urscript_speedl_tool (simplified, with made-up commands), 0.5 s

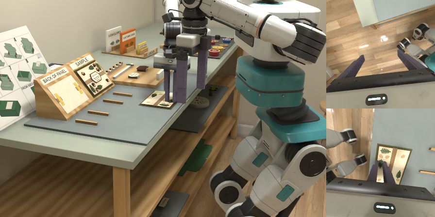R 40 599 1668, 0 100 0, -95 0 31, 18. L 86 419 1230, 0 100 0, 44 0 90, 126. Base. Camera 626, 1 36 93, 100 -2 0

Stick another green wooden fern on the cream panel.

right: speedl(in_tool([0.000, 0.000, -0.003, 0.00, 0.00, 0.00]), a=5)
right: rq_move(190)
left: speedl(in_tool([0.000, 0.000, 0.000, 0.00, 0.00, 0.00]), a=5)
left: rq_move(4)
set_base([0.000, 0.000, 0.000])
